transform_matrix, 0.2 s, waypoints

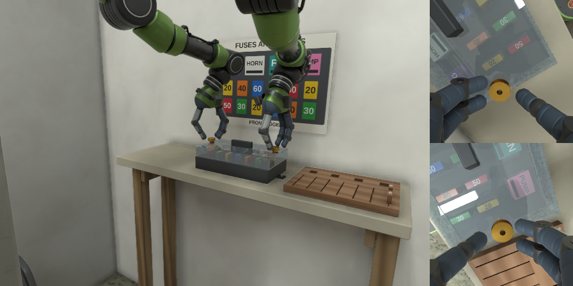R 590 -112 951, 6 -2 -100, 95 -31 6, 30, tips 0 -24 145, 12 23 147, -12 23 147. L 591 109 950, 5 -4 -100, -76 64 -6, 30, tips 0 24 146, 12 -23 147, -12 -23 146. Base. Camera -151 -390 1118, 82 53 -22, 55 -84 1
right matrix: 0.311 0.949 0.058 0.590 0.951 -0.310 -0.017 -0.112 0.001 0.061 -0.998 0.951; gripper: 0.030; thumb: 0.000 -0.024 0.145; index: 0.012 0.023 0.147; middle: -0.012 0.023 0.147
left matrix: -0.643 -0.765 0.051 0.591 -0.766 0.641 -0.040 0.109 -0.002 -0.065 -0.998 0.950; gripper: 0.030; thumb: 0.000 0.024 0.146; index: 0.012 -0.023 0.147; middle: -0.012 -0.023 0.146
base: 0.000 0.000 0.000

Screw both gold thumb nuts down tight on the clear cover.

right matrix: -0.291 0.955 0.056 0.589 0.957 0.290 0.019 -0.113 0.002 0.059 -0.998 0.951; gripper: 0.029; thumb: 0.000 -0.023 0.145; index: 0.012 0.022 0.147; middle: -0.012 0.022 0.147
left matrix: -0.096 -0.993 0.063 0.590 -0.995 0.096 -0.004 0.108 -0.002 -0.063 -0.998 0.951; thumb: 0.000 0.024 0.145; middle: -0.012 -0.022 0.146
